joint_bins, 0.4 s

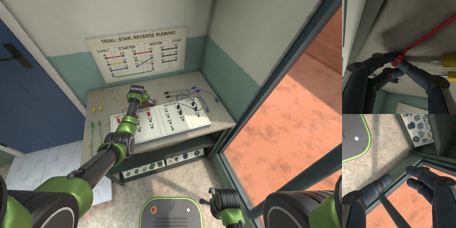R joints -2 -48 129 4 -96 11, 195 -221 695, 43 -6 -90, 89 -16 43, 24, tips 0 -21 145, 12 20 147, -12 20 146. L joints -2 39 53 -8 -55 -110, 793 135 799, 27 -50 -82, 63 74 -25, 0, tips 0 7 142, 12 -13 146, -12 3 141. Torso joints 553. Base. Head 0 53. Camera 106 0 1551, 60 0 -80, 0 -100 0

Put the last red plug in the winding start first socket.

128 128 128 128 128 128 48 128 128 128 128 128 128 128 128 128 99 124 168 69 94 97 0 128 138 136 128 121 133 128 121 133 128 128 128 128 128 128
